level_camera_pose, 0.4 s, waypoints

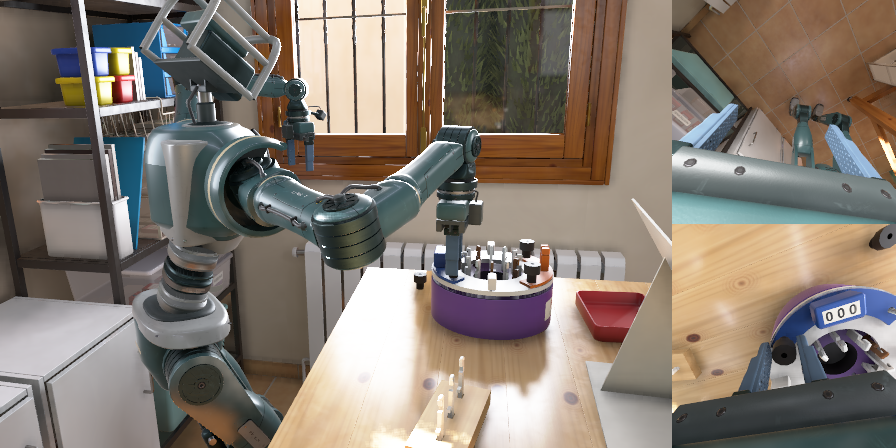R 195 346 953, -1 100 -1, 33 1 94, 32. L -111 278 1649, 0 100 0, 48 0 -88, 110. Base. Camera 465, -1 27 96, 100 3 0
R549586488499600499533501594032 L472570662500600500548500412110 B500500500

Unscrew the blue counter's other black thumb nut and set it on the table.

R549587488499600499594501534032
